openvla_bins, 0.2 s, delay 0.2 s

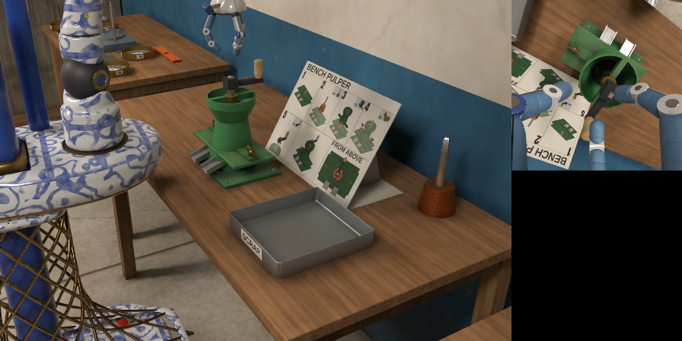R -69 -322 1520, 1 89 45, -49 -39 78, 49, tips 0 -38 145, 26 15 144, -26 15 144. Base. Camera 1564, -1 -89 -46

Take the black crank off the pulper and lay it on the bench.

128 130 140 129 125 127 115 128 128 128 128 128 128 128 128 128 128 128 128
